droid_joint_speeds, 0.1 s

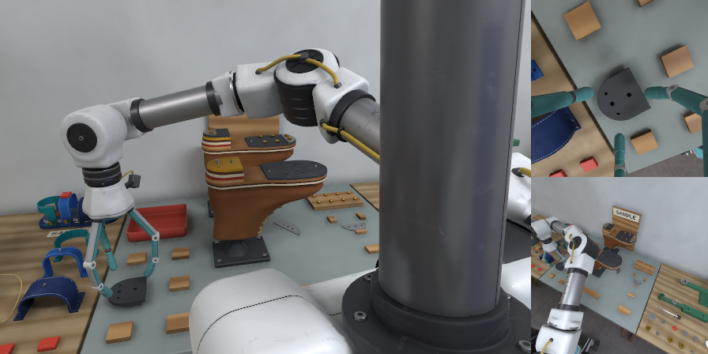R joints 120 -6 -113 67 -62 77 40, 551 200 53, 0 0 -100, -90 -44 0, 75, tips 0 -44 199, 37 22 199, -38 22 199. Torso joints 212. Base. Camera -55 122 485, 87 -32 -38, -34 -94 0

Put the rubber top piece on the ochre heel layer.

[0.00, 0.00, 0.00, 0.00, 0.00, 0.00, 0.00, 0.57, 0.000, 0.000, 0.000, 0.000, 0.000, 0.000, 0.000, 0.000, 0.000, 0.000, 0.000, 0.000, 0.00]
